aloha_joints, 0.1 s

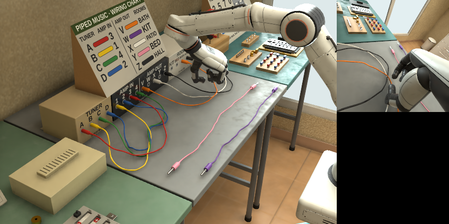R joints 1 37 71 -69 115 108, 656 -152 60, 14 -13 -98, -76 -65 -2, 8, tips 24 46 155, 25 87 157, 9 63 104, -14 56 93, -30 56 83. Torso joints 317. Base. Camera 29 1136 800, 45 -72 -52, -85 -53 0
[0.025, 0.645, 1.241, -1.196, 2.010, 1.881, 0.06, 0.024, 0.046, 0.155, 0.025, 0.087, 0.157, 0.009, 0.063, 0.104, -0.014, 0.056, 0.093, -0.030, 0.056, 0.083, 0.317, 0.000, 0.000, 0.000]

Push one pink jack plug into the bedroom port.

[0.126, 0.658, 1.237, -1.202, 2.132, 1.945, 0.06, 0.024, 0.046, 0.155, 0.025, 0.087, 0.157, 0.009, 0.062, 0.105, -0.014, 0.057, 0.094, -0.030, 0.055, 0.084, 0.317, 0.000, 0.000, 0.000]
